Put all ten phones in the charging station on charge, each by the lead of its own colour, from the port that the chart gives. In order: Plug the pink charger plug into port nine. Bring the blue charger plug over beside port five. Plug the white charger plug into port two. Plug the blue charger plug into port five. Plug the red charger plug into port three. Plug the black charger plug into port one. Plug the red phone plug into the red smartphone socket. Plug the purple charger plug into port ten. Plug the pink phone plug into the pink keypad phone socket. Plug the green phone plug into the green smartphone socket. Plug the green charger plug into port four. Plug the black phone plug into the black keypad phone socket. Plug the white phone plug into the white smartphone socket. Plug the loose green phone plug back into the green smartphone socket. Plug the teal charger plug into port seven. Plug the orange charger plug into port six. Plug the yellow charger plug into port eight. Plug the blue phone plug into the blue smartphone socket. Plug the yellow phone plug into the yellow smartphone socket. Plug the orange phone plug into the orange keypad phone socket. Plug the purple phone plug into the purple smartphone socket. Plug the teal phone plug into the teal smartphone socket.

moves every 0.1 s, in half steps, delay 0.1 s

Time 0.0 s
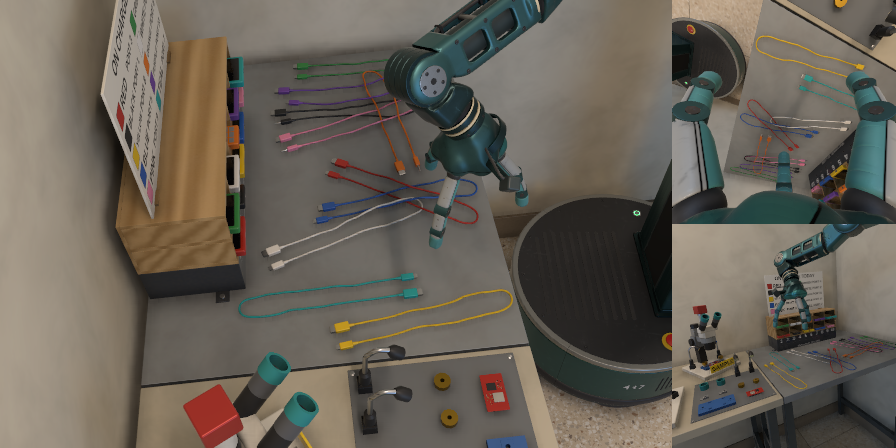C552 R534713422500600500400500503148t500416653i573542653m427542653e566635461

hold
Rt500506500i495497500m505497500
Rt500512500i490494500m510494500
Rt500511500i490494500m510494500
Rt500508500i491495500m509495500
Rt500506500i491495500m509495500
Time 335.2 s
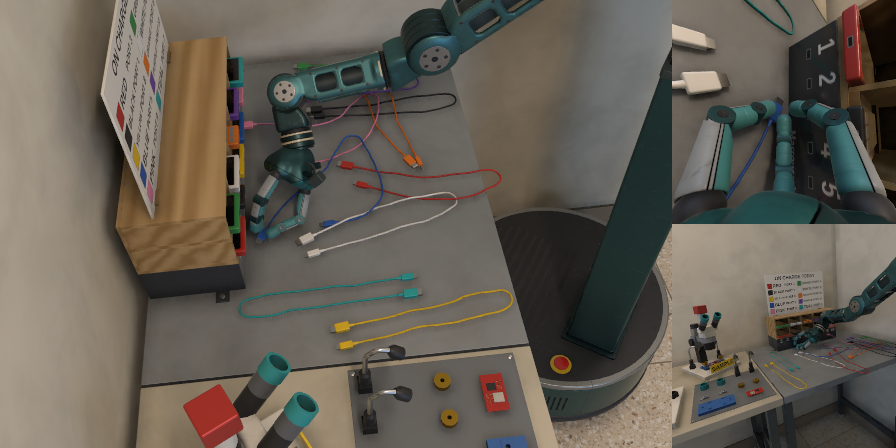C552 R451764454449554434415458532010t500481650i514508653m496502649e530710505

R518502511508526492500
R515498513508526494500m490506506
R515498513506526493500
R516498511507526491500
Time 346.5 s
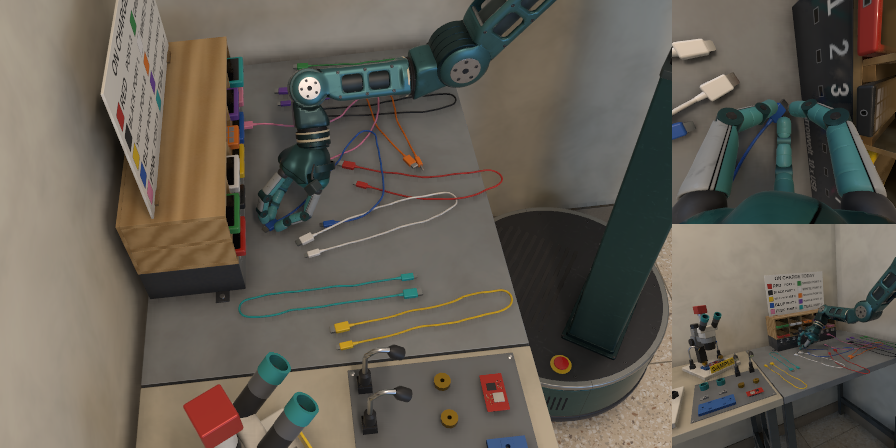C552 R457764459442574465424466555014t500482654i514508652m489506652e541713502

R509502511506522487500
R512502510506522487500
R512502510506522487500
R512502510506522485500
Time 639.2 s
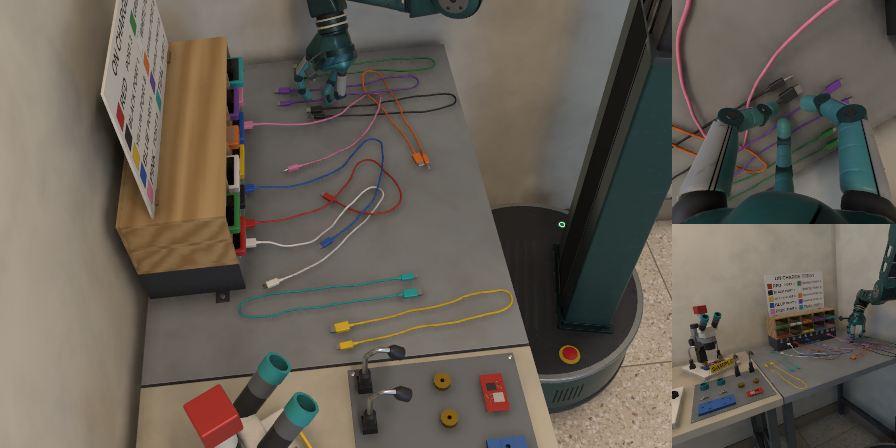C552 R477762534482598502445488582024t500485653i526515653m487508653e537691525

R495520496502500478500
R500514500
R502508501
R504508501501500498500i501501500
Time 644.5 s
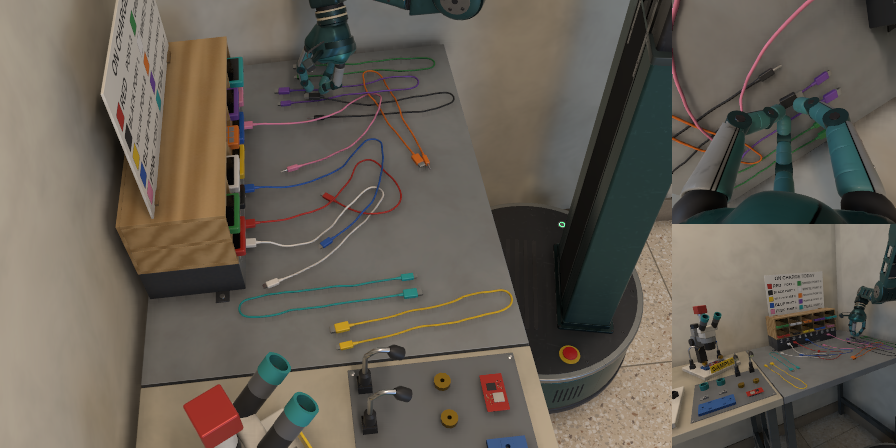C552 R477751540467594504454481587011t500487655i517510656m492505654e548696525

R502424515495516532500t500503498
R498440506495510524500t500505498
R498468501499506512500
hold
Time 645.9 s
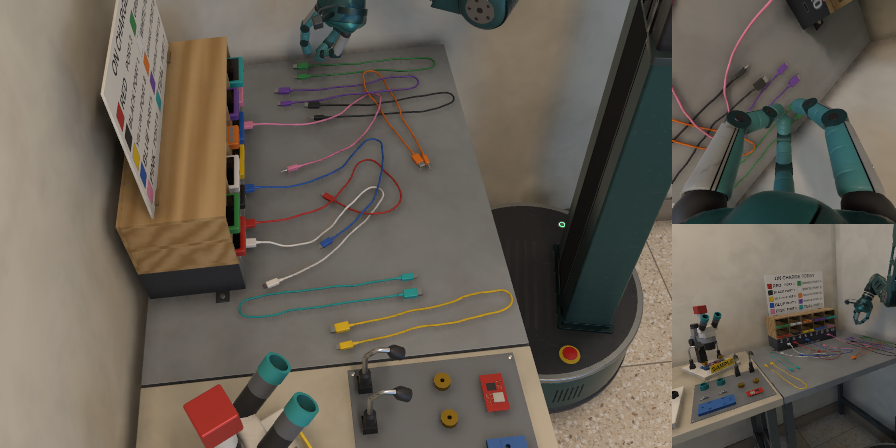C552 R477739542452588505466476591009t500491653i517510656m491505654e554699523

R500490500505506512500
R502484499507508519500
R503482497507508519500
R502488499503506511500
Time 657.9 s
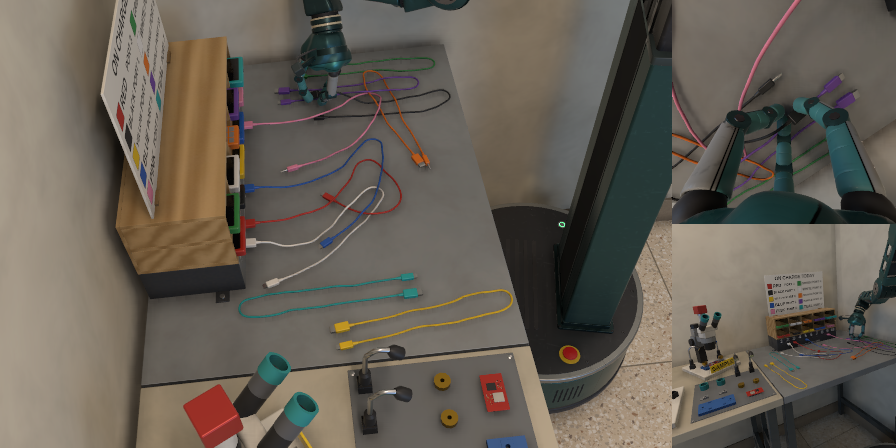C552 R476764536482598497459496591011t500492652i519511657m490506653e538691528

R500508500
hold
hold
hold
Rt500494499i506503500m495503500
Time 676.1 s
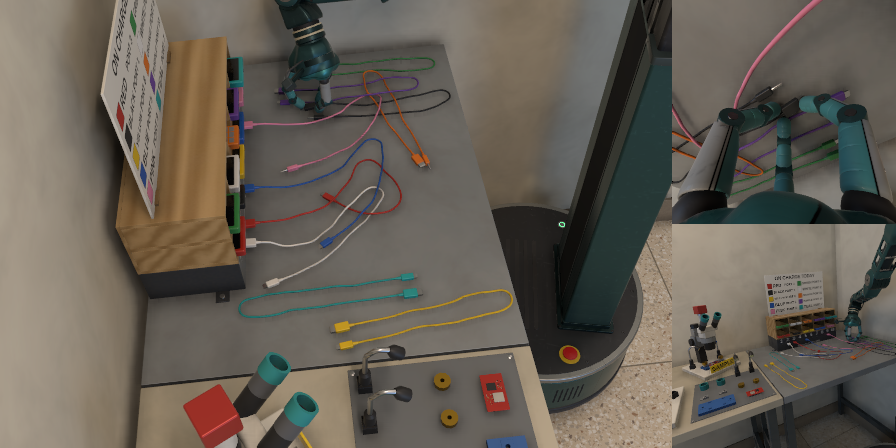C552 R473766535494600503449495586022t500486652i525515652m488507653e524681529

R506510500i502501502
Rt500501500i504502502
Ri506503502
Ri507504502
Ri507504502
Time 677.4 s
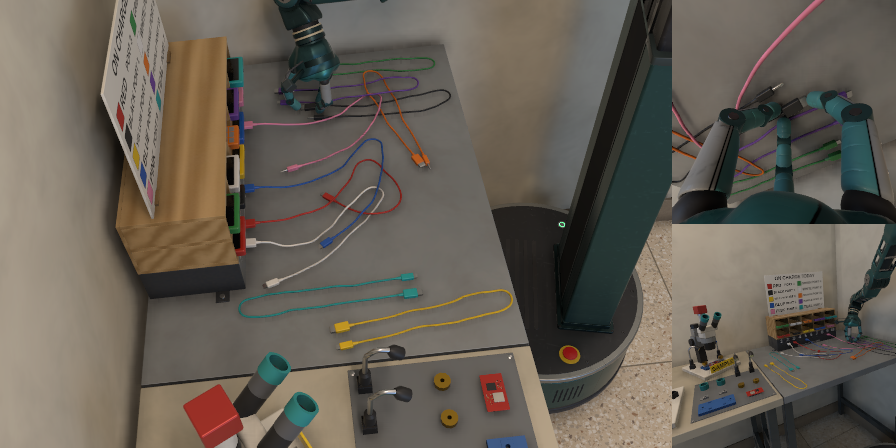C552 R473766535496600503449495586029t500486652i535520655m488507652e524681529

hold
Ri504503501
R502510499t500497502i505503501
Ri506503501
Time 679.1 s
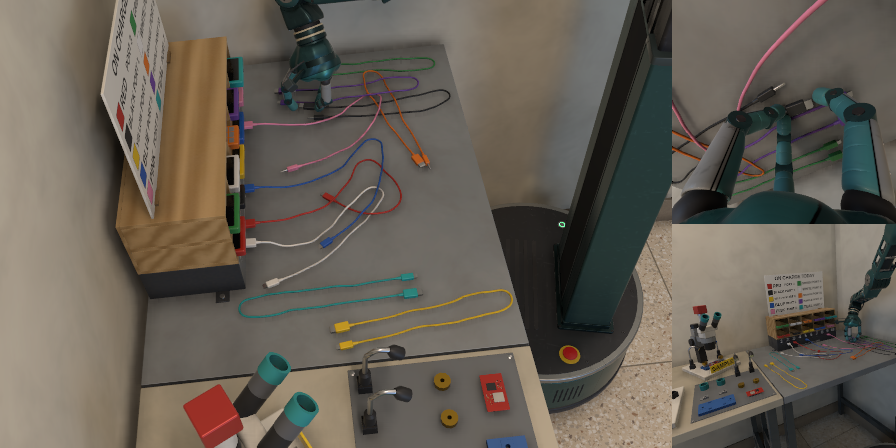C552 R474766535495600503449495586026t500491652i540523656m493504652e525681529

Rt500499500
Rt500502501m500500499
Rt500503501m498501501
R502506501t500504501m496502503
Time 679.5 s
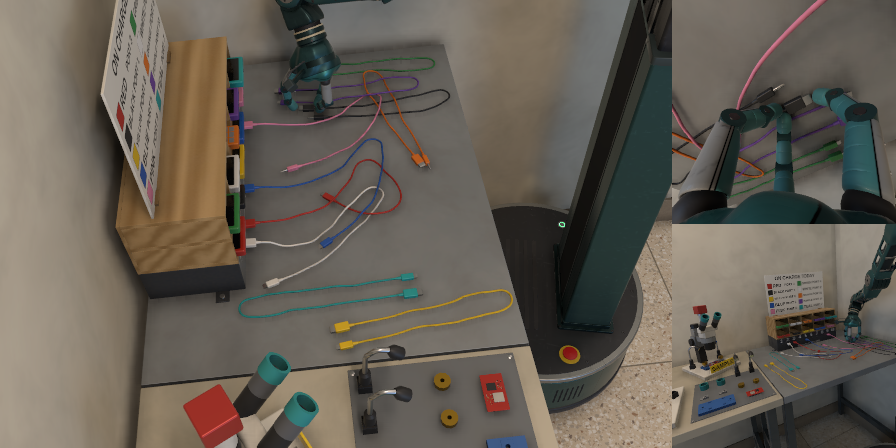C552 R474766535495600502449495586025t500490652i541523655m495503651e524681529

R502502501t500506500m495503503
R501500502500500506500t500506500m494503503
R504500501500500523500t500504500m497502502
R506500500501500534500t500500499m499500501
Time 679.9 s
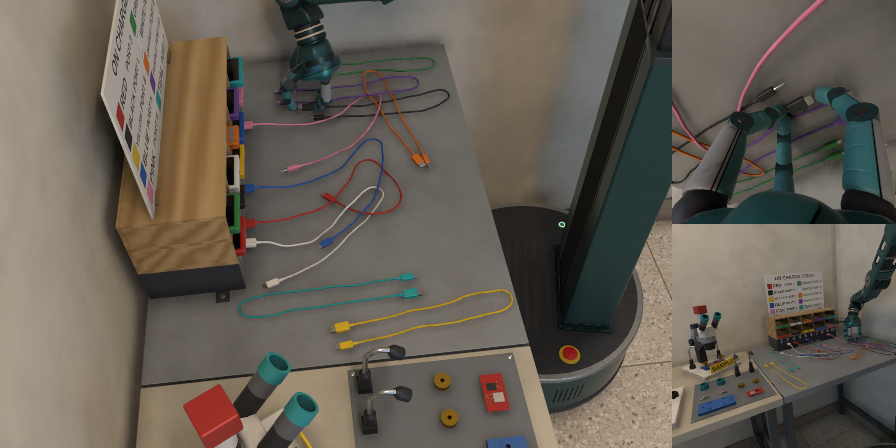C552 R473766535491600503449493586027t500495653i544526656m491505653e531687527

R509500498500500535500t500496499m501499500
R506500500500500523500t500495499m503498498
Rt500497500m504498497
Rm502499498
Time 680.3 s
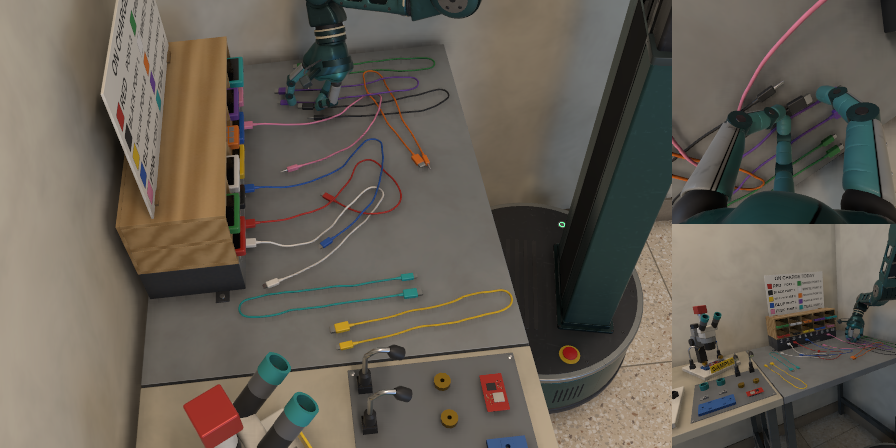C552 R475765535472596503451483586029t500492652i545526656m492504653e542694525

Rm501500500
Rt500498500i502501499m498501500
Rt500493500i489494499m495503500
Rt500492500
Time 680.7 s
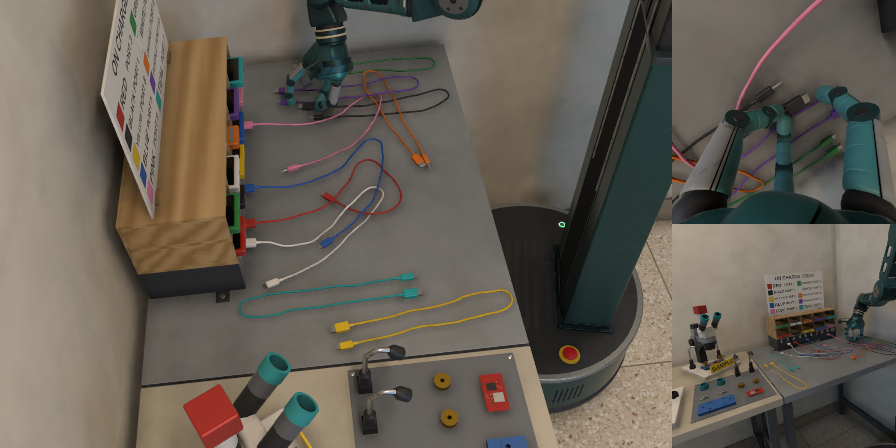C552 R474766535472596503451483586031t500490652i545526656m492505652e542694525

Ri489494499m495503500
Ri489494498m495503501
Rt500498501i491495498
Rt500497501i493496498m498501500
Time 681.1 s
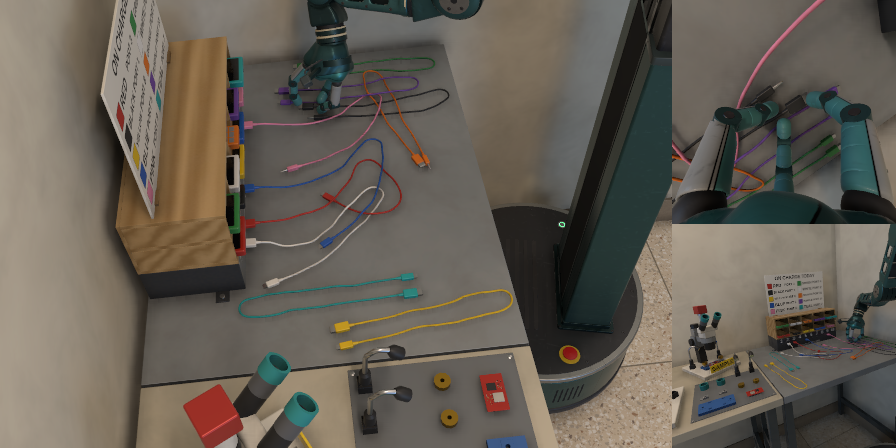C552 R474766535472596503451483586028t500483652i529517654m486508653e542694525

Rt500496502
Rt500495502
Rt500495502
hold
hold
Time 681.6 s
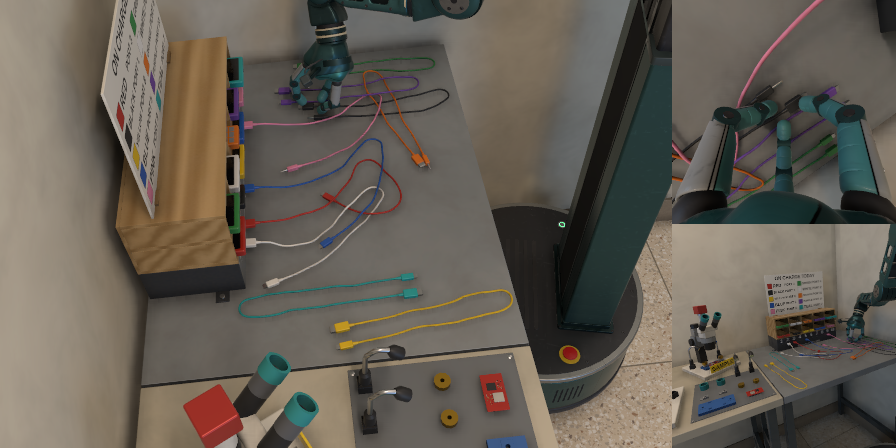C552 R474765535472596503451483586027t500482653i525515653m485509652e542694525

hold
Rt500497501
hold
Rt500498501
hold
R501502498t500499501
R501492498
R501482498t500499500
R500484500t500501499
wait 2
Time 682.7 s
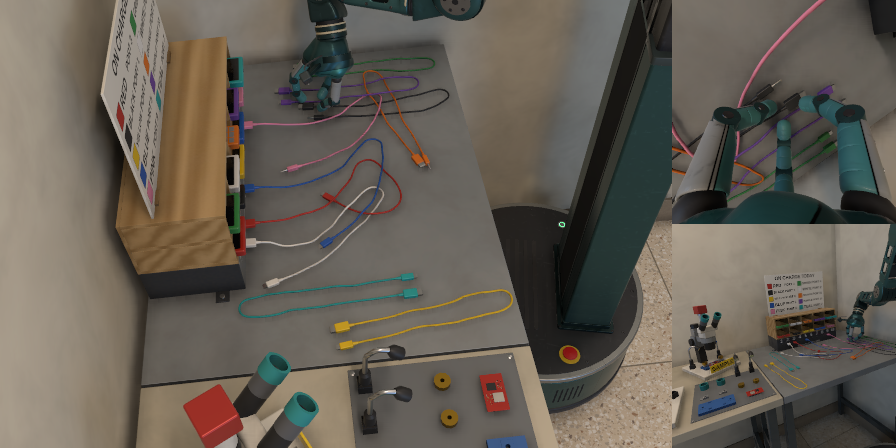C552 R474763535472596503451483586027t500482652i525515653m485509652e543694524

hold
Rt500504500i502501500m503498500
hold
hold
hold
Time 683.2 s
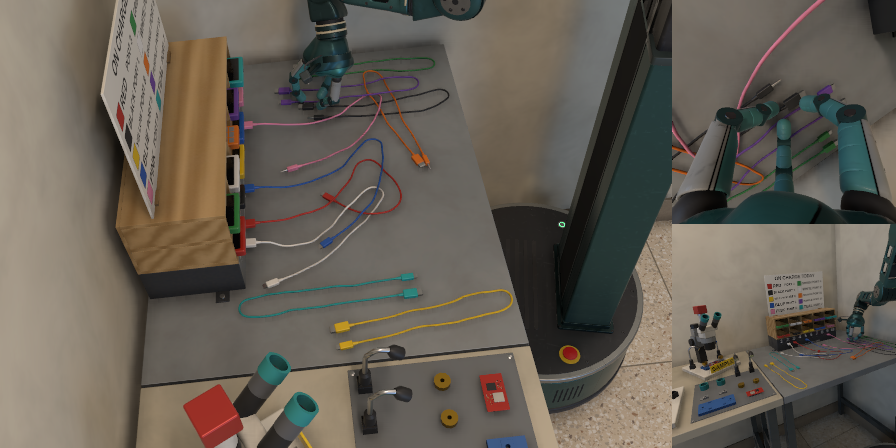C552 R474763535472596503451483586023t500486652i527516653m487507652e543694524

hold
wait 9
R494500498492500500500
R490502497485500500500
R494512500
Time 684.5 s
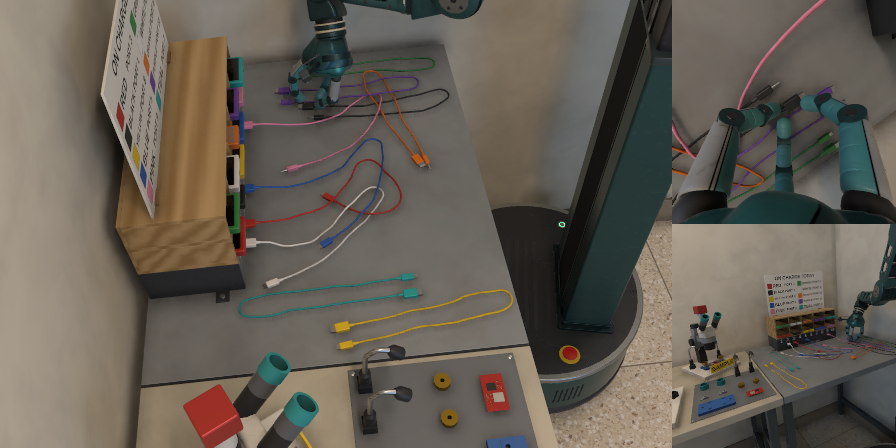C552 R473763534472596498451488587023t500486652i527516653m488507652e541693526

R498520501
R500516500
R500506500
R501502504
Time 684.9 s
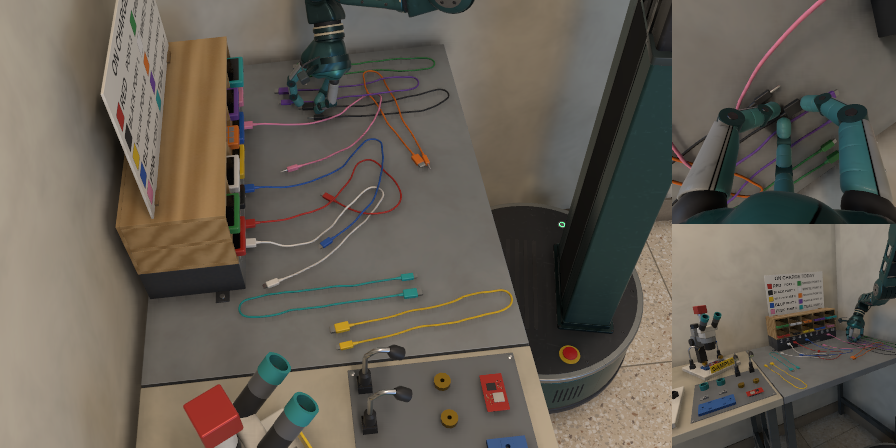C552 R473766534472596497451489587023t500486652i527516653m488507652e539692527

R500502506499500498500m500500501
R496502505499500487500
R495502503500500477500t500499501m498501502
R494504500501500473500m497502502
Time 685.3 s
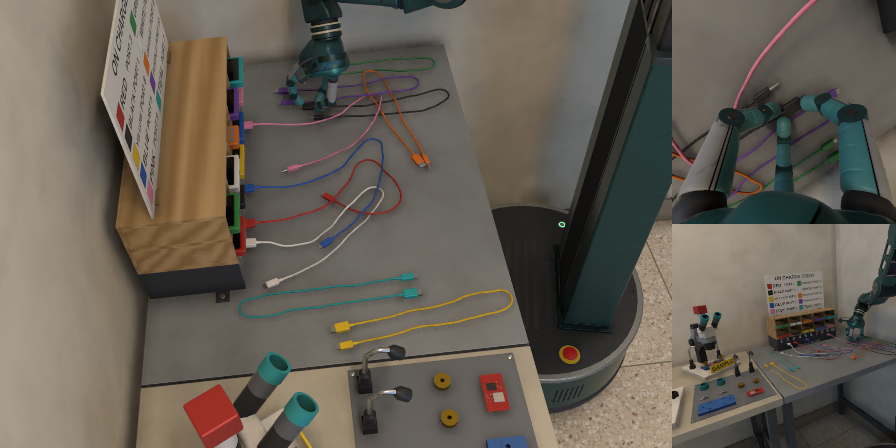C552 R473766535480598496451493587022t500486652i527516653m489506652e534688529

R496504501501500473500m495503502
R498506499500500484500m494503502
R502508501i499499500m493504502
R504510499499500498500m495503501
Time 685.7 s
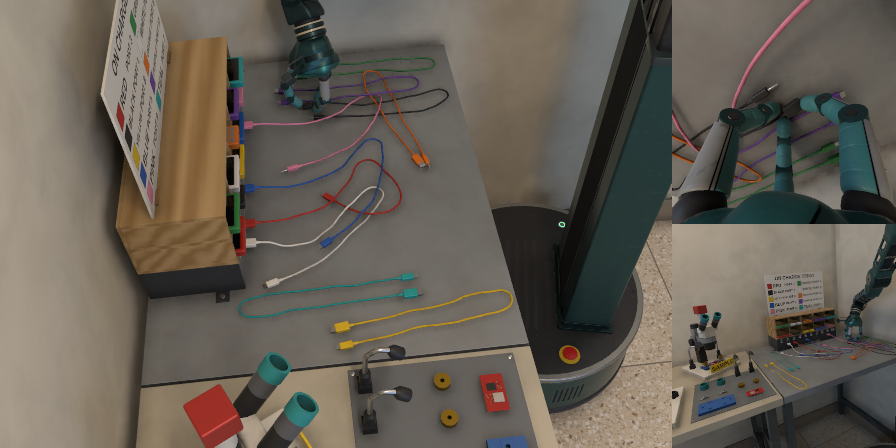C552 R472766535492600497450499587024t500485653i527515652m487508653e524680531

Rt500501500m496502501
Rt500501499i500500501m498501501
Rm499500501
Rm501499501
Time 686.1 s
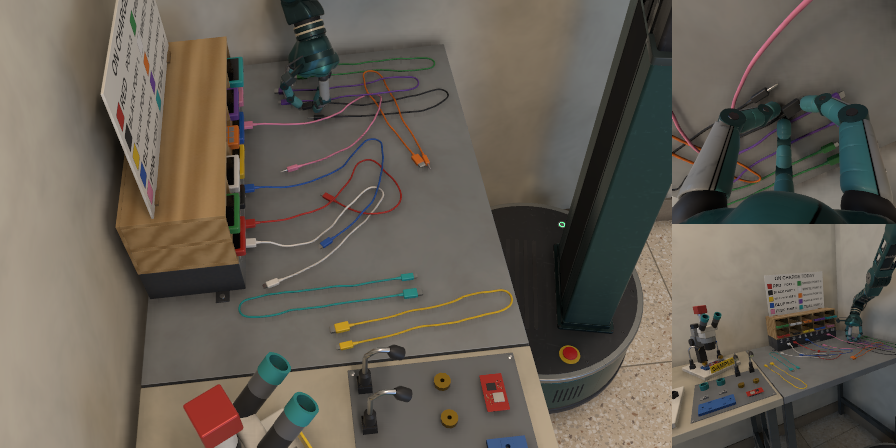C552 R472766535492600496450499587023t500486652i527515652m486508653e523679531

Rm502499500
Rm503498500
Rm504498500
hold
hold
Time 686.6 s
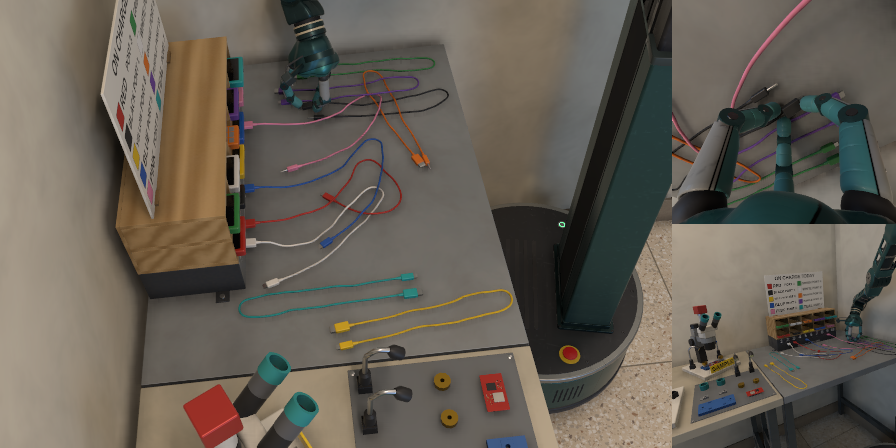C552 R472766535491600496450499587021t500486652i527516652m490506653e523679532

Rm499500499
Rt500505500m504498499
Rm506497499
Rt500507500m505497500
Rt500508500m505497500
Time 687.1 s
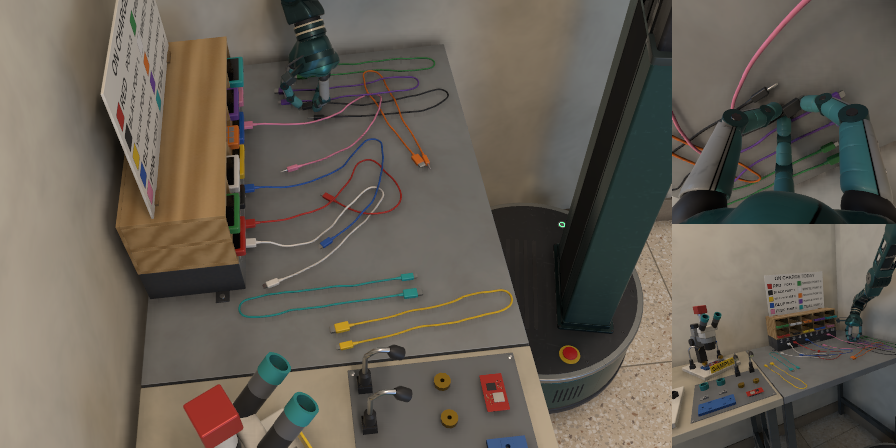C552 R472766535491600496450499587019t500489654i527516652m491505653e523679531

Rt500509498m506497498
Rt500511496m507496497
Rt500512493
Rt500509494
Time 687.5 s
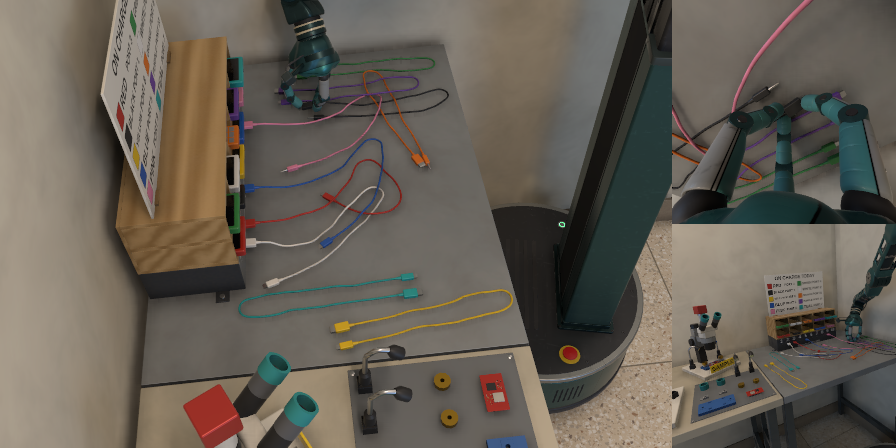C552 R472766535492600496450499587017t500491654i528516653m491505654e523679532

hold
hold
R502510499
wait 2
R502502499499500502500
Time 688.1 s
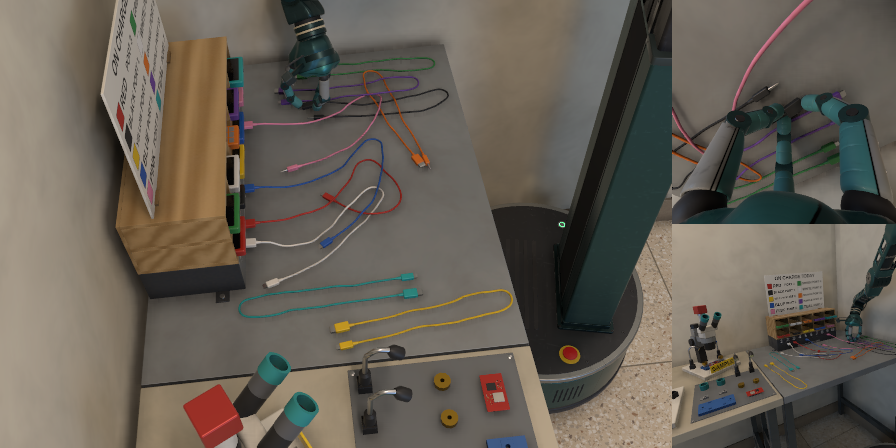C552 R472766535492600496450499587017t500491653i528516653m492505654e523679531

R502492499500500506500
R504480499501502513500t500501499
R504472499501502519500
R506480500500500515500t500502498
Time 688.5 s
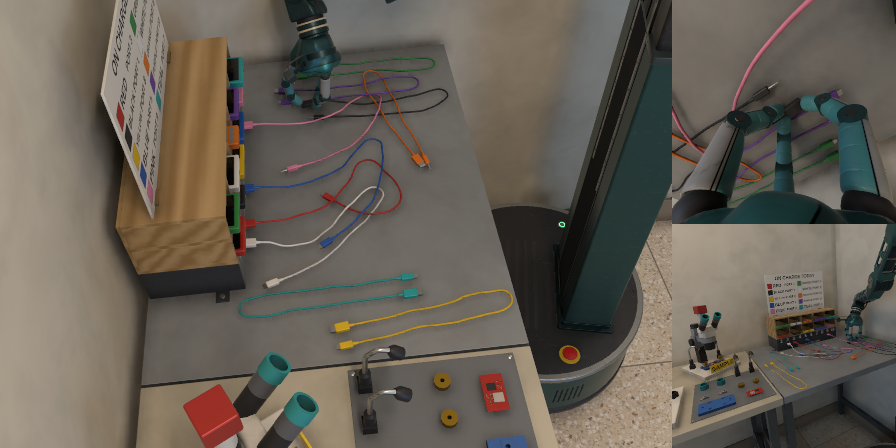C552 R473763535485599497451496587017t500490653i527516653m492505654e533688528

R502492499t500504497
Rt500507497m506497497
Rt500509497
hold
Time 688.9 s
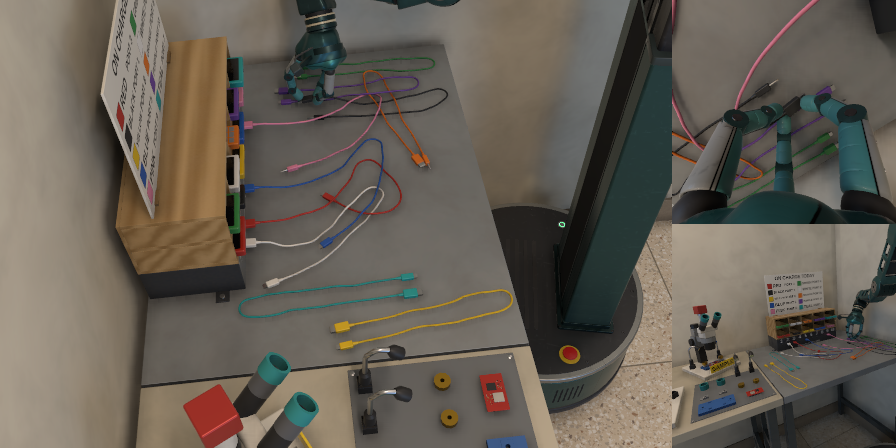C552 R473761535481598497451493587017t500490653i527516653m492505654e535689528

hold
R502498501
hold
hold
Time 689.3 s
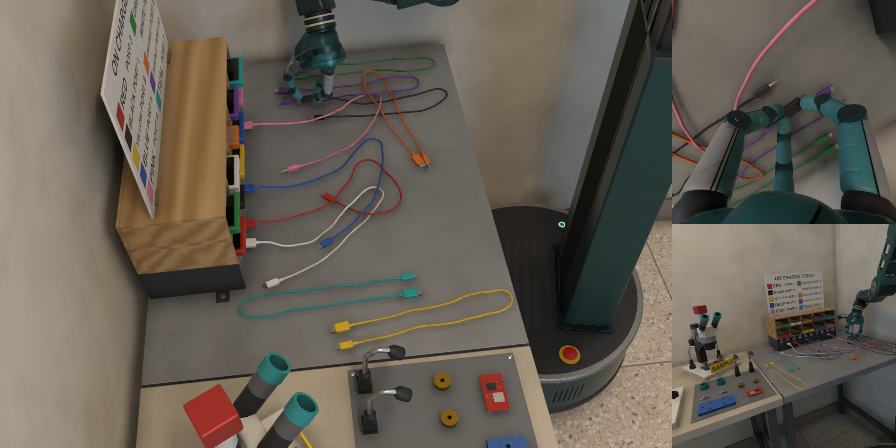C552 R473761535481598497451493587017t500491653i527516653m492505654e535689528

hold
hold
Rt500501499i493496500
Rt500502498i495497501
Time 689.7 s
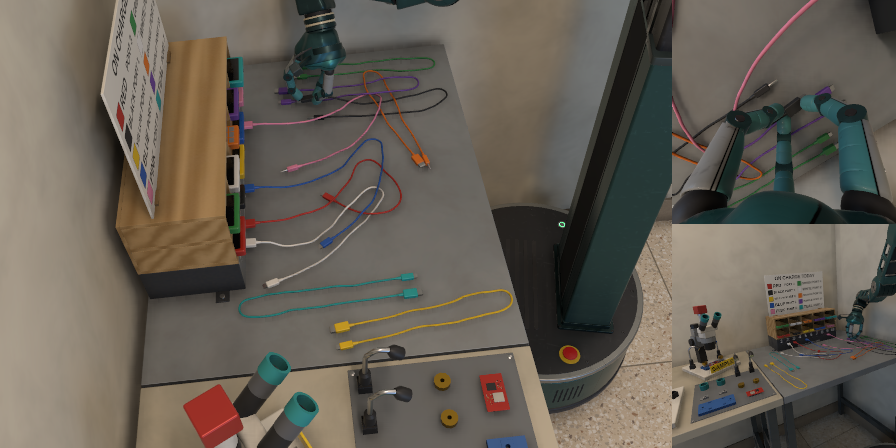C552 R473761535481598497451493587017t500491653i527515653m492505654e535689528

Ri495497501m505497497
Rt500505497i495497501
Rt500507497m505497498
Rt500509497i495497501
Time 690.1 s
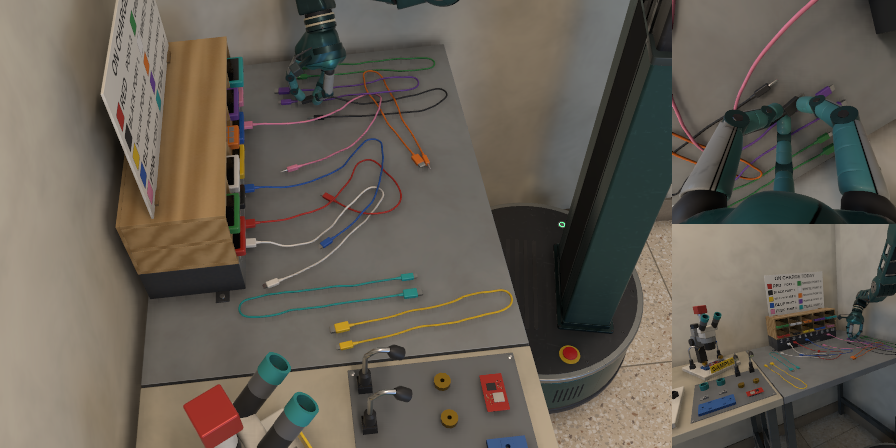C552 R473761535481598497451493587013t500490653i522513655m492505654e535689528

Rt500510497
hold
hold
hold
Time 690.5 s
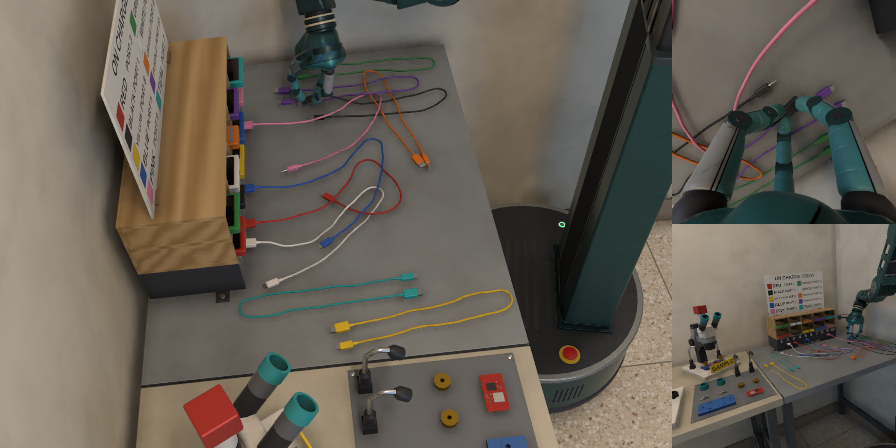C552 R473761535481598497451493587013t500492653i522512657m491505655e535689528

R503486511502502507500
R506472523504502516500
R512464524506506531500
R511458520508510546500
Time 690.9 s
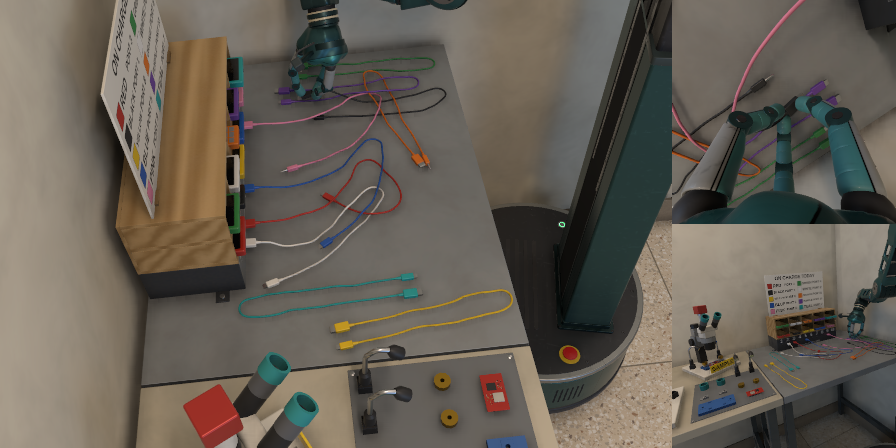C552 R473757538473596499453488587012t500492653i522512657m491505655e543694527

R512452518508514552500
R510444515506514554500
R507440512504514551500
R505440512504512545500
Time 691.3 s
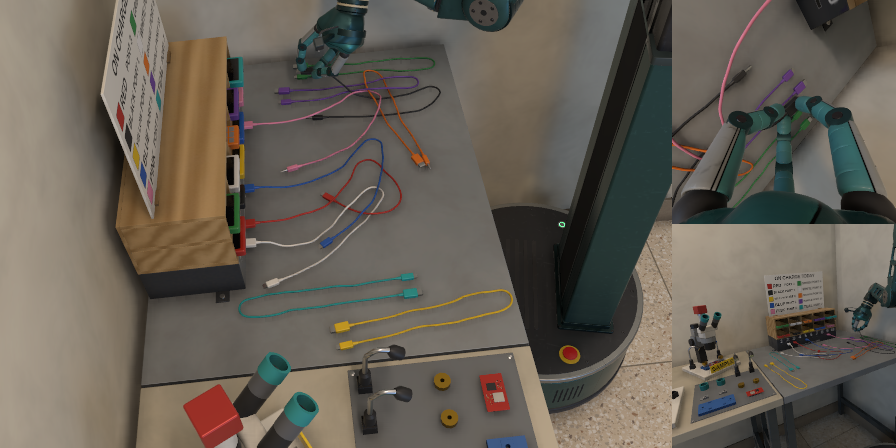C552 R475744542437577508472468590012t500492653i521512657m491505655e562701520

R503442511503508534500
R502448509502504523500
R501468504503502513500
hold
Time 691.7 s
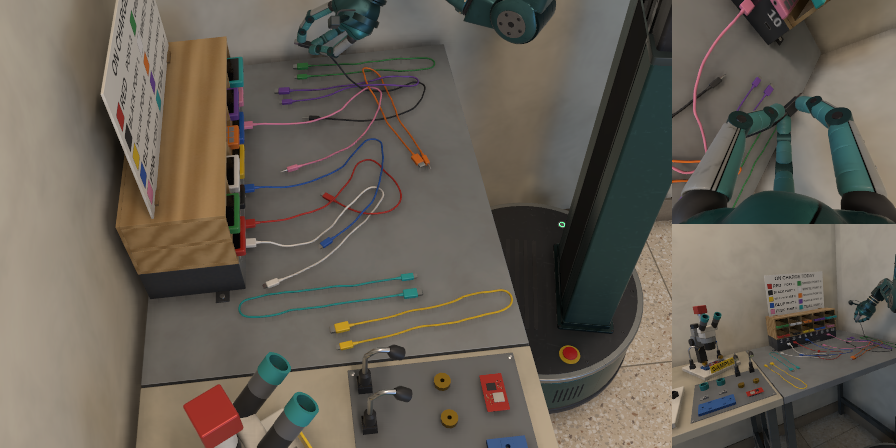C552 R475734544425565512482462591012t500492653i521512657m491505655e569703517

hold
hold
hold
R500500500
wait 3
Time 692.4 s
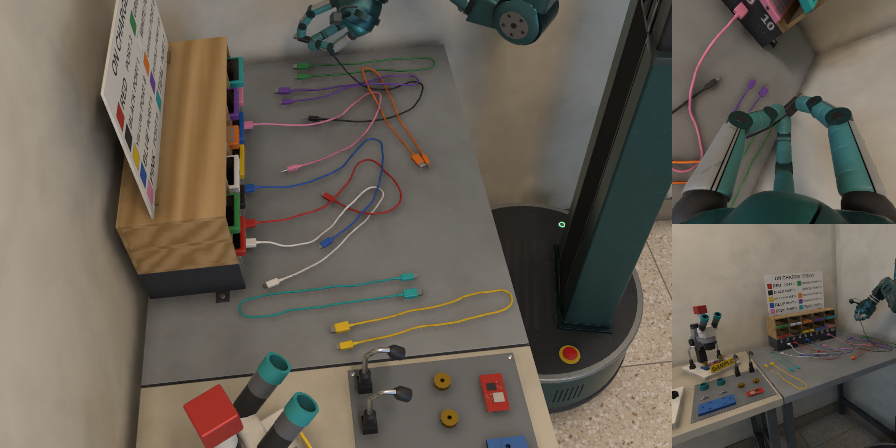C552 R475734544424564512482461591012t500492653i521512657m491505655e569703517

R510498480
R518496457499498502500
R511496430503492503500
R494494409505488505500
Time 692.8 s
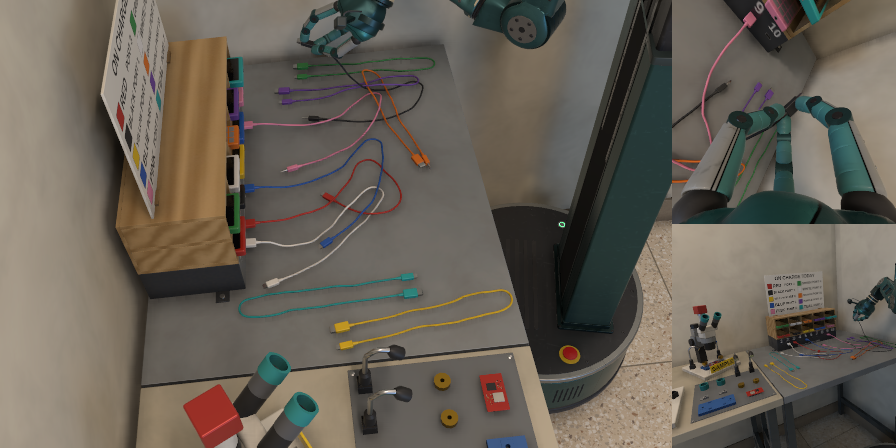C552 R477733536423563511481460590012t500492653i522512657m491505655e574703513

R483494400504488507500
R478496400504488509500
R478496400504488509500
R478494400503490511500
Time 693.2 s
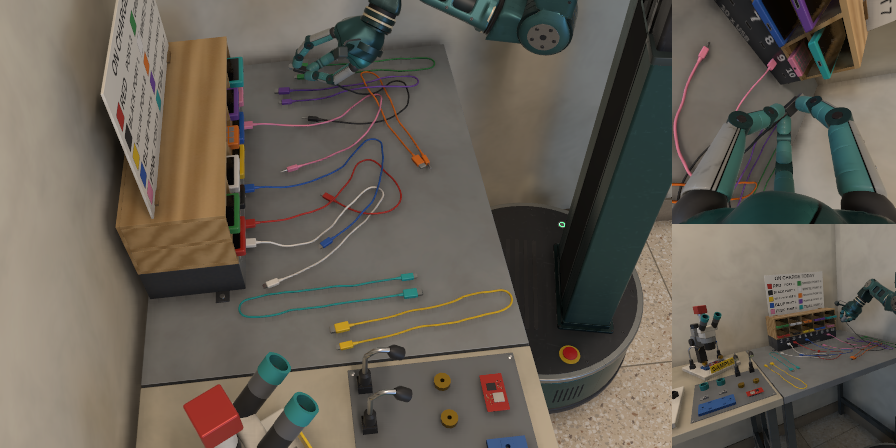C552 R473732515419558507476456586012t500492653i522512657m491505655e578703510

R479494398501490513500
R481494399499490512500
R479494398499490512500
R476494400499492512500
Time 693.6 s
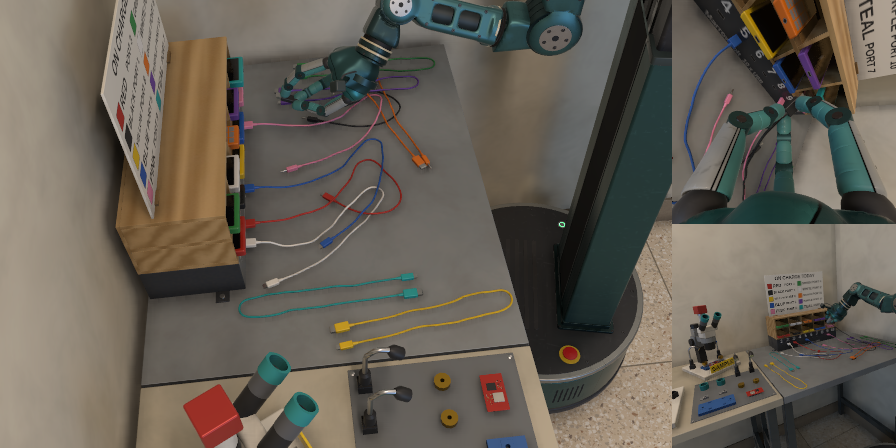C552 R468730493414551502474453585013t500492653i522512657m491505655e578703510

R478494400497492512500
R478494400495492511500
R476494400495490511500
R476494402495490511500
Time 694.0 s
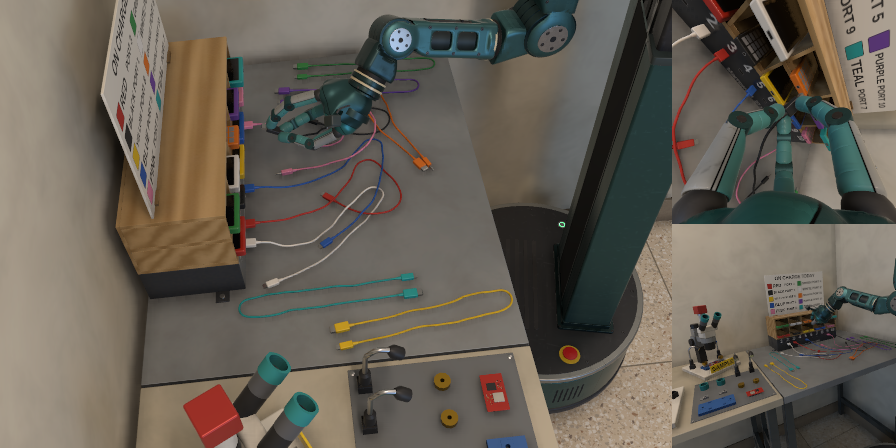C552 R463729472410543496474453584013t500492653i522512657m491505655e573703508

R472494409495492509500
R466496422496494505500
R461496445
R463498469498498501500
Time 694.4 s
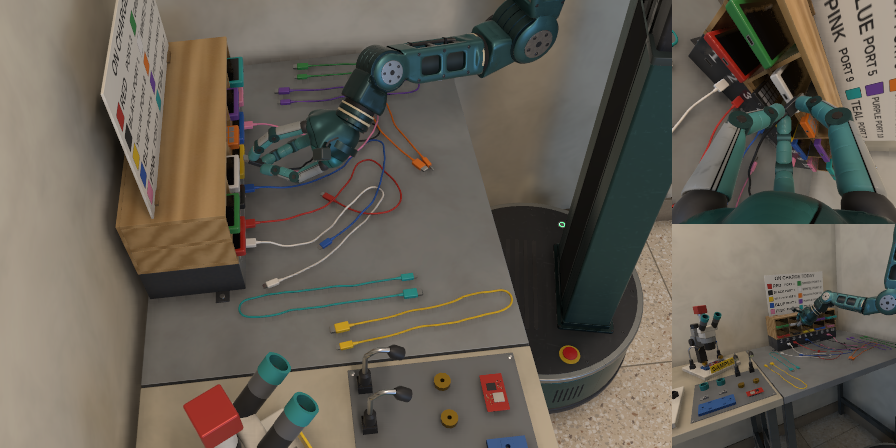C552 R455728454408539492473454584013t500492653i522512657m491505655e564702503

R477498487
hold
hold
hold
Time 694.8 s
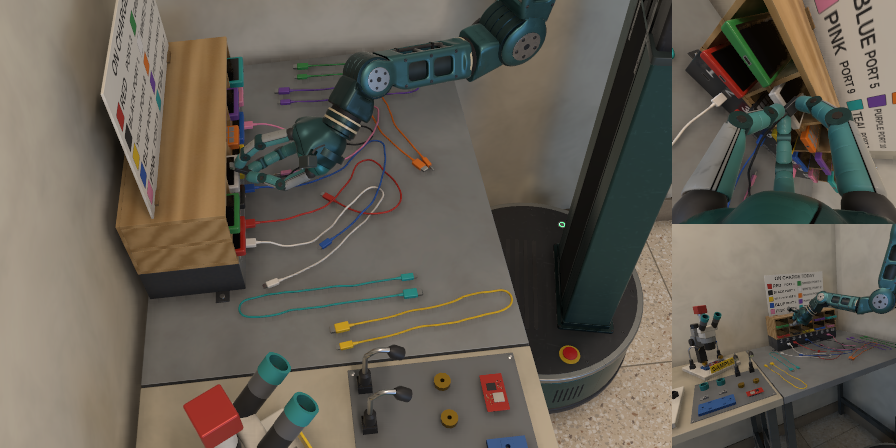C552 R453728453408539491473454585013t500492653i522512657m491505655e561701501

hold
hold
hold
hold
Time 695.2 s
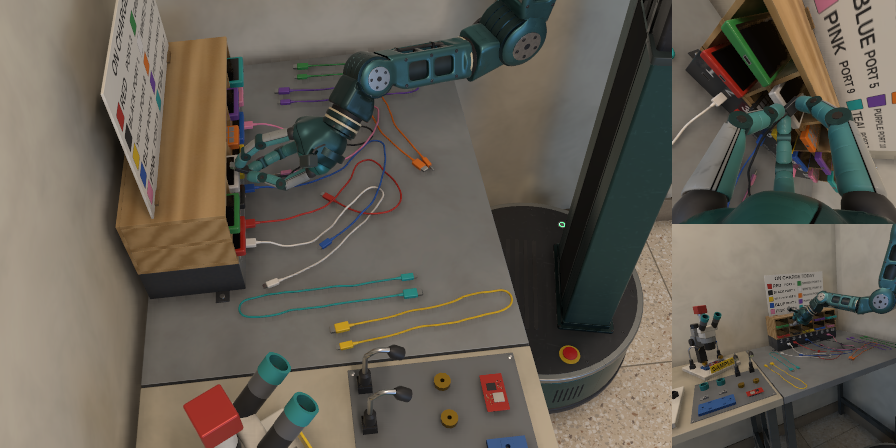C552 R453728453408539491473454585013t500492653i522512657m491505655e561701502

hold
hold
hold
hold
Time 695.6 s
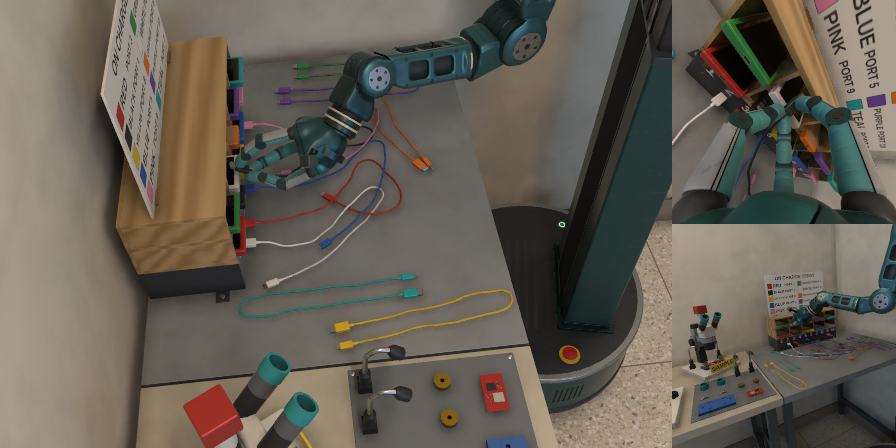C552 R453728453408539491473454585013t500492653i522512657m491505655e561701502

R492500500
R486498498501500498500
R490490499
R498484499
